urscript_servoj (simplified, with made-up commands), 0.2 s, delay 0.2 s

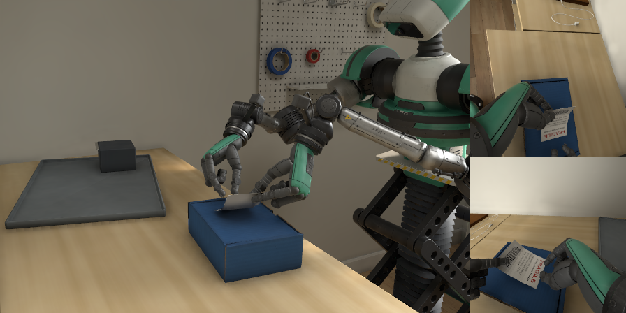R joints 64 15 -46 75 43 -56 59, 678 28 107, 7 64 -77, 99 -11 0, 5, tips 15 33 124, 16 61 126, 6 44 74, -10 40 66, -22 39 60. L joints 65 30 -48 91 34 -87 153, 667 132 122, 66 -52 -55, -8 -77 64, 0, tips 16 -38 125, 17 -49 125, 6 -45 64, -10 -42 57, -22 -41 52. Torso joints 232. Base. Camera 1112 844 430, -47 -85 -26, -88 48 1
right: servoj([1.1110, 0.2686, -0.7954, 1.3048, 0.7472, -0.9833, 1.0375])
right: rq_move(242)
right: set_thumb([0.015, 0.033, 0.124])
right: set_index([0.016, 0.061, 0.126])
right: set_middle([0.006, 0.044, 0.074])
right: set_ring([-0.010, 0.040, 0.066])
right: set_little([-0.022, 0.039, 0.060])
left: servoj([1.1306, 0.5231, -0.8393, 1.5927, 0.5964, -1.5261, 2.6765])
left: rq_move(255)
left: set_thumb([0.016, -0.038, 0.125])
left: set_index([0.017, -0.049, 0.125])
left: set_middle([0.006, -0.045, 0.064])
left: set_ring([-0.010, -0.042, 0.057])
left: set_little([-0.022, -0.041, 0.052])
set_torso([0.232])
set_base([0.000, 0.000, 0.0000])

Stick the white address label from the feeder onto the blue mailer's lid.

right: servoj([1.1261, 0.1749, -0.8248, 1.1942, 0.6947, -0.9295, 1.0516])
right: rq_move(241)
right: set_index([0.016, 0.061, 0.125])
right: set_little([-0.021, 0.039, 0.060])
left: servoj([1.0995, 0.5648, -0.8557, 1.5886, 0.6026, -1.4651, 2.6738])
left: set_thumb([0.018, -0.048, 0.122])
left: set_index([0.017, -0.045, 0.123])
left: set_middle([0.007, -0.045, 0.065])
left: set_ring([-0.011, -0.043, 0.057])
left: set_little([-0.021, -0.040, 0.052])
set_base([0.000, 0.000, 0.0001])
